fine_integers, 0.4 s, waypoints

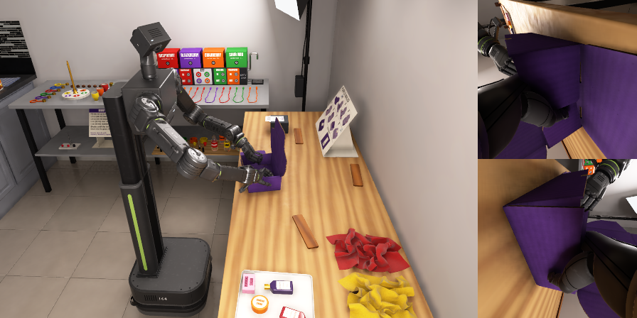R 580 -101 42, 70 16 -69, -16 99 7, 4, tips 11 30 103, 19 46 104, 4 47 104, -11 48 102, -23 49 92. L 530 120 39, 82 13 -57, -5 99 15, 0, tips 15 -34 104, 19 -46 106, 3 -43 105, -10 -41 101, -23 -40 91. Base. Camera 567 -1558 1037, -7 86 -51, 100 7 -3
58027,-10149,4166,-1537,23348,1573,370,1150,3032,10263,1890,4587,10369,353,4737,10396,-1095,4835,10168,-2315,4904,9189,53036,12019,3854,279,21776,1917,0,1512,-3435,10443,1946,-4564,10568,323,-4260,10460,-1030,-4056,10096,-2299,-3965,9112,0,0,0

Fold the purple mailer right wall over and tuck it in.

58245,-10398,2587,-1451,23431,1574,8,1525,4134,9964,1684,4096,10215,399,4333,10303,-1033,4586,10065,-2264,4576,9125,52987,12203,2942,467,21311,1850,0,1564,-5772,9332,1676,-3326,10023,375,-3741,10165,-1028,-4075,10017,-2292,-3972,9112,-19,-7,-8
